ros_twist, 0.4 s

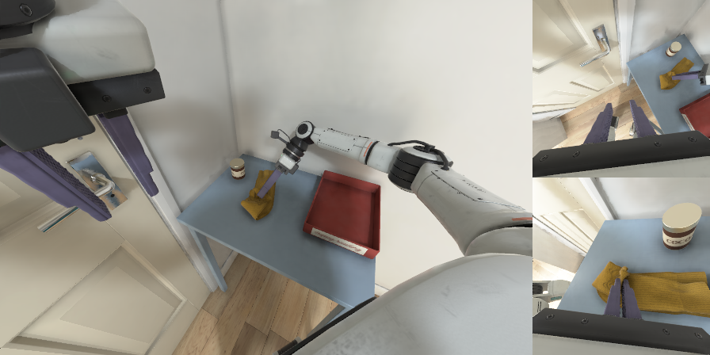R 549 -206 31, -5 66 -75, 73 -49 -48, 5. L 341 54 350, 29 10 -95, 34 -94 0, 40. Base. Head -25 42. Camera 146 -35 501, 67 -32 -67, -42 -91 0

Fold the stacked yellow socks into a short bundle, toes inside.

right_twist: {linear: {x: 0.000, y: 0.001, z: 0.001}, angular: {x: 0.01, y: 0.00, z: 0.01}}
right_gripper: {position: 0.040}
left_twist: {linear: {x: 0.000, y: 0.000, z: 0.000}, angular: {x: 0.00, y: 0.00, z: 0.00}}
left_gripper: {position: 0.040}
cmd_vel: {linear: {x: 0.000, y: 0.000}, angular: {z: 0.000}}
head: {pan: 0.00, tilt: 0.00}
